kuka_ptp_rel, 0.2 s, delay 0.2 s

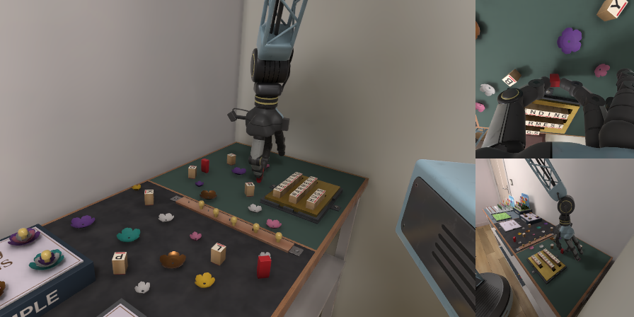R joints -45 56 -22 90 27 37 27, 712 363 47, 5 -2 -100, 96 -28 5, 13, tips 0 -19 175, 30 116 164, 0 17 177, -30 117 163. Torso joints 586. Base. Camera -102 374 394, 93 6 -37, 9 -99 6

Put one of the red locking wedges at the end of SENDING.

PTP_REL {A1 -0.11, A2 -0.41, A3 -0.14, A4 0.12, A5 -0.13, A6 0.28, A7 0.09}
GRIP(0.4)
SET_index({index_x 0.0, index_y -4.0, index_z 3.1})
SET_middle({middle_x 0.0, middle_y -1.0, middle_z -1.0})
SET_ring({ring_x 0.0, ring_y -5.0, ring_z 2.7})
